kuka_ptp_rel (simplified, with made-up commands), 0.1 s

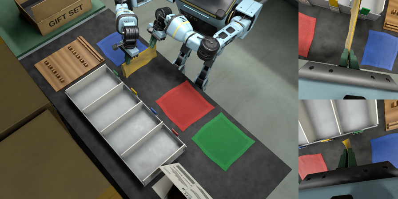R joints 114 25 -74 79 76 -100 65, 612 -151 188, 20 -4 -98, -22 -98 0, 4. L joints 121 -2 -83 99 73 -95 87, 438 -112 191, 40 -9 -91, -21 -98 0, 6. Torso joints 425. Base. Camera 1320 548 1479, -39 -30 -87, -61 79 0

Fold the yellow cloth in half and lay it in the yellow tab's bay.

R: PTP_REL {A1 0.18, A2 0.41, A3 0.18, A4 -1.41, A5 -0.11, A6 0.14, A7 -1.80}
R: GRIP(0.0)
L: PTP_REL {A1 0.13, A2 -1.58, A3 0.05, A4 -2.94, A5 -0.09, A6 0.22, A7 -1.05}
L: GRIP(7.0)
